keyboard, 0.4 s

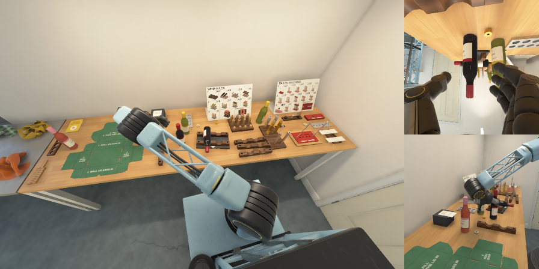R -277 749 645, 86 51 -1, 4 -4 100, 91, tips 0 -59 176, 30 57 178, 0 56 178, -30 56 178. Base. Camera 922, 0 78 62, 100 0 0

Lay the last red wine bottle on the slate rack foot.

> d11 f33 s2 k2 l1
